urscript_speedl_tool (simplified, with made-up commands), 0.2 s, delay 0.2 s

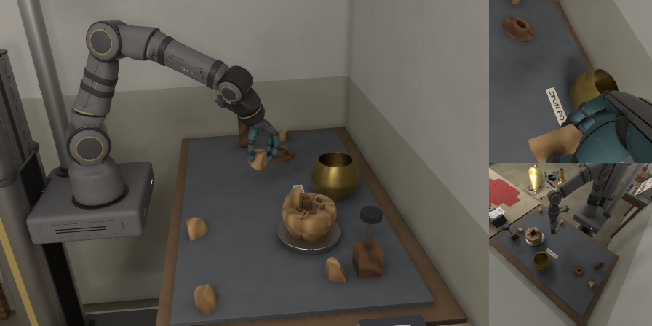R 11 527 1048, -19 98 -9, 85 21 48, 29, tips 13 17 105, 18 58 106, 3 59 106. Base. Camera 694, -2 46 89, 100 5 0

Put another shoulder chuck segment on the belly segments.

speedl(in_tool([-0.222, -0.024, 0.000, -0.03, -0.03, -0.18]), a=5)
rq_move(210)
set_thumb([0.000, 0.000, 0.000])
set_index([0.000, 0.000, 0.000])
set_middle([0.000, 0.000, 0.000])
set_base([0.000, 0.000, 0.00])
